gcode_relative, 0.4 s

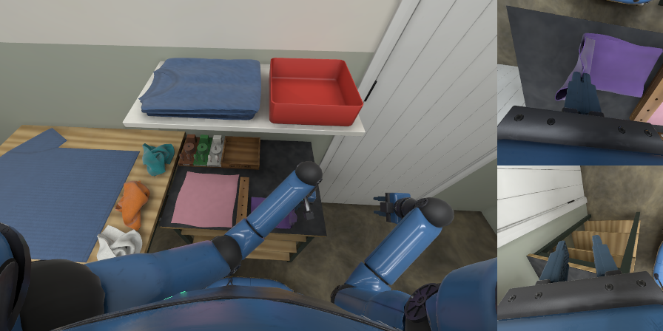R 434 -460 111, 48 0 -88, -88 0 -48, 38. L 427 -153 93, 2 0 -100, 4 100 0, 3. Head 3 54. Camera 103 3 794, 58 3 -81, 5 -100 0

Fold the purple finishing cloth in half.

T2 G91 G1 X0.4 Y21.0 Z14.3 A-2.5 B-0.7 C0.4 S3.3
